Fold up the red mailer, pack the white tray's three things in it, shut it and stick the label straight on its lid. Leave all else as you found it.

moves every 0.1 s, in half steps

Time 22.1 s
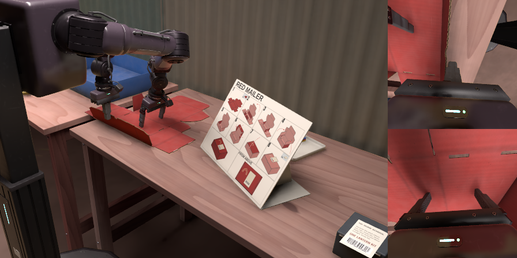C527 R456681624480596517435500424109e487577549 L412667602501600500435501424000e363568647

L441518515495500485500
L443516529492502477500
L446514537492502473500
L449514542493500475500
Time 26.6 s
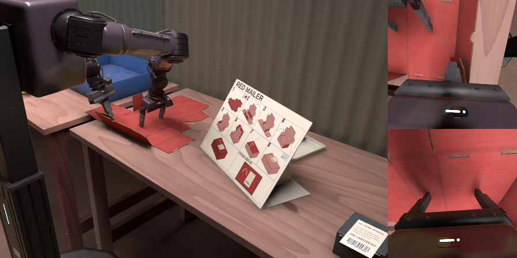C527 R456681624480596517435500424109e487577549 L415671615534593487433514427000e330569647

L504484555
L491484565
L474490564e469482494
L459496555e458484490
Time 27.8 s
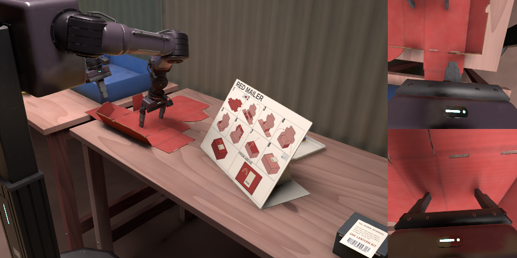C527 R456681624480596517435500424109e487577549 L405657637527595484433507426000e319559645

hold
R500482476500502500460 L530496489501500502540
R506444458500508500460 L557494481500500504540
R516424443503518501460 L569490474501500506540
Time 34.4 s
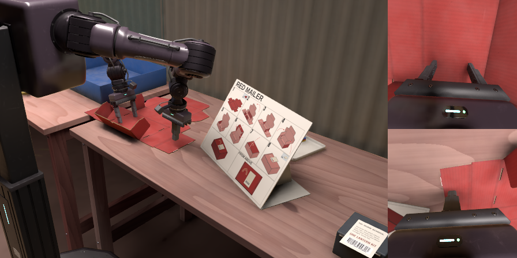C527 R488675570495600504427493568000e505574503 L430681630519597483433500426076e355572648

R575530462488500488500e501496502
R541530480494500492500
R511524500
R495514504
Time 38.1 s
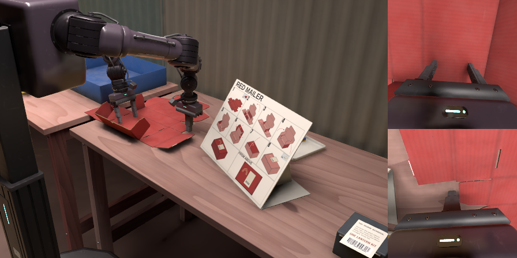C527 R499681603500600499426500567000e494578538 L430681630519597483433500426076e355572648

hold
hold
hold
R500502500
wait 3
R495504504
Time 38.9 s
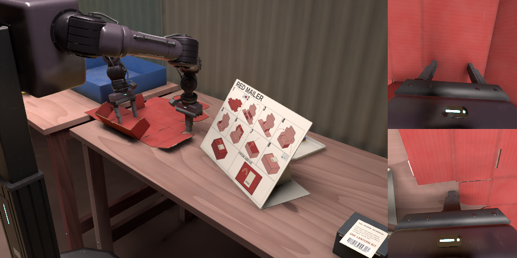C527 R499681603500600499426500567000e494578538 L430681630519597483433500426076e355572648

R491508508
R490506511
R491502510
R492496508503500501500
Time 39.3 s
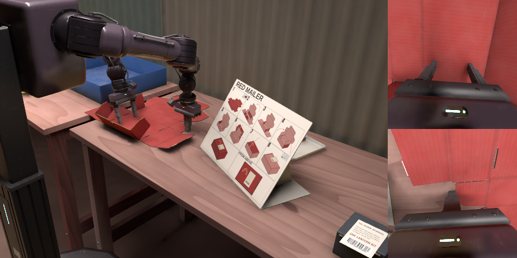C527 R497682605501600499426501567000e493579540 L430681630519597483433500426076e355572648

R492492506
R492484506
R491476508
R487470510
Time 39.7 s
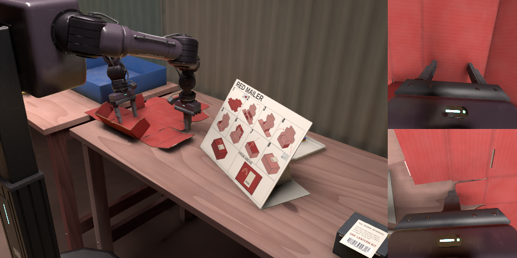C527 R497679605501600500426501567000e494578539 L430681630519597483433500426076e355572648

R484464514
R481462517
R481468517
R495498504
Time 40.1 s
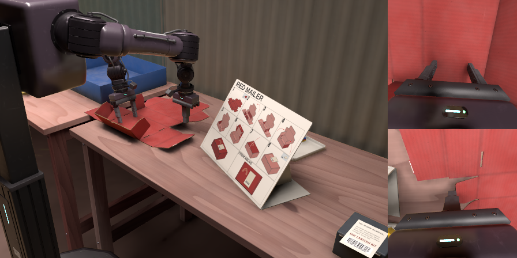C527 R495672607501600500426501567000e495575539 L430681630519597483433500426076e355572648

R512530488
R517552484
R510548489e492516508
R493506505e494498511
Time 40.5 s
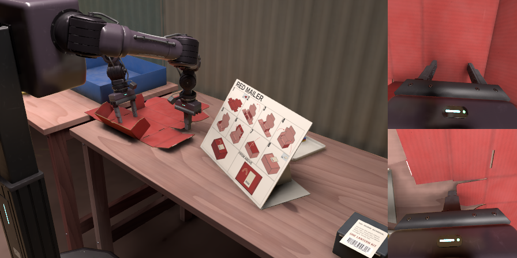C527 R498680605500600500426500567000e494578539 L430681630519597483433500426076e355572648

R477460521500500500500
R465444531
R456446539
R445458548
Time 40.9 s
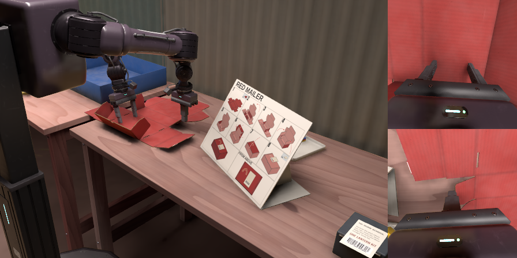C527 R493670609501600500426501567000e493574542 L430681630519597483433500425076e355572648

R439472555503500503500 L499520498499502498500
R441492554505500507500
R444506551509500511500
R448526545513500514500
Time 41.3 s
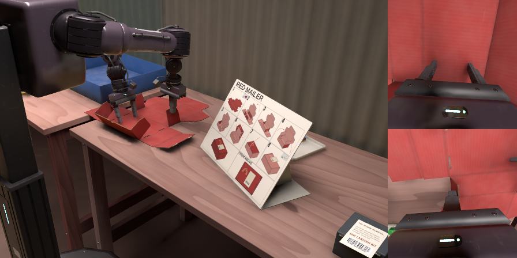C527 R479667621496600504426494567000e488575549 L430681630519597483433500425076e355572648

R456542539513500514500
R465556531513500514500e479532512
R475562522512500512500e481532506
R488540512508500508500
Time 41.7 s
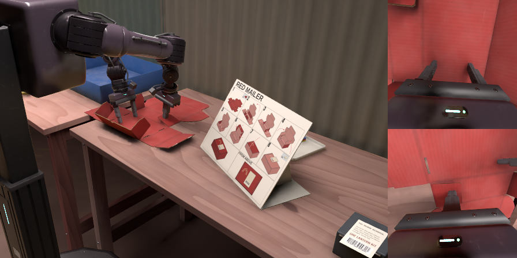C527 R472677628487598512427482566000e483582551 L430681630519597483433500425076e355572648

R497514503
hold
hold
hold
hold
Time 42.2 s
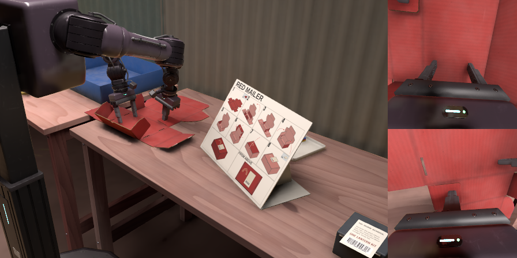C527 R471679628484598514427479566000e483582551 L430681630519597483433500425076e355572648

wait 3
R502502499
R508478494496500495500
R518454486491500489500
R528444475490500487500
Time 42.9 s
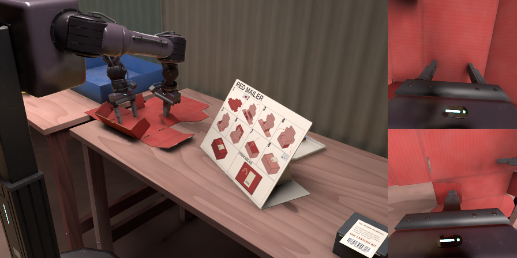C527 R473673627490599510426486566000e484580551 L430681630519597483433500425076e355572648

R535450465488500488500
R543462459488500488500
R547474458489500490500
R546476460492500492500
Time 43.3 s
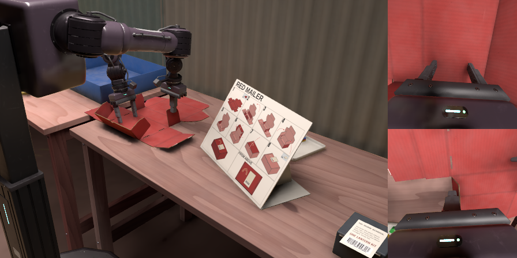C527 R483665618498600502426497567000e489574548 L430681630519597483433500425076e355572648

R535472469496500495500e519476483
R521472482497500497500e510474493
R506476493e504478498
R498486501
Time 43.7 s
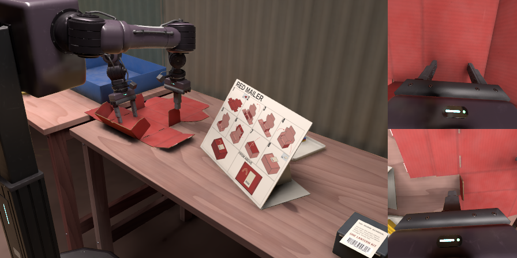C527 R486659615500600500426500567000e492569545 L430681630519597483433500425076e355572648

hold
hold
hold
R495500524493500505526e466488548
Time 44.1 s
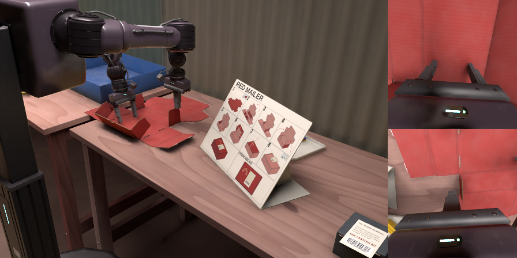C527 R486660615499600499426500567000e492568545 L430681630519597483433500425076e355572648

R489498549489498509500e432482584
R490500546490498507500e429490573
R493510525e454502544
R500514509
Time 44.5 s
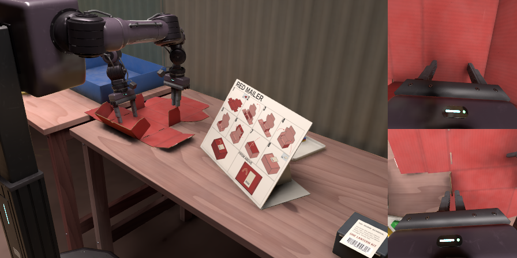C527 R484661624495600493425501566019e480566559 L430681630520596482433500425076e355572648

R504516500
R501524497501500502500
R499532498
R499532498
